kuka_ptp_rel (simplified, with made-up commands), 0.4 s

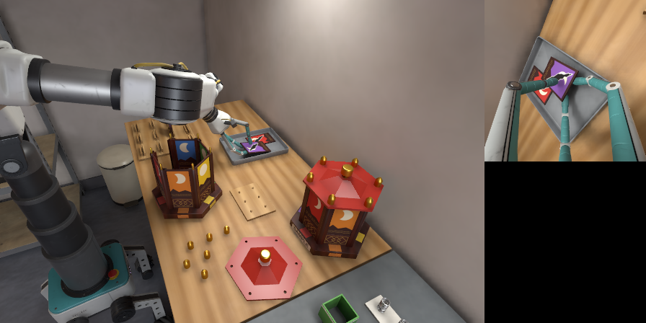R joints 81 24 -105 83 -139 61 86, 696 -65 37, 62 -7 -78, -78 9 -62, 34, tips 0 -23 200, 20 12 199, -20 11 200. Torso joints 435. Camera 254 -837 674, 38 68 -63, 88 -48 1

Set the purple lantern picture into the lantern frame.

PTP_REL {A1 1.29, A2 1.32, A3 0.38, A4 5.23, A5 0.04, A6 3.51, A7 1.67}
GRIP(32.9)
SET_index({index_x -1.2, index_y -0.2, index_z 0.1})
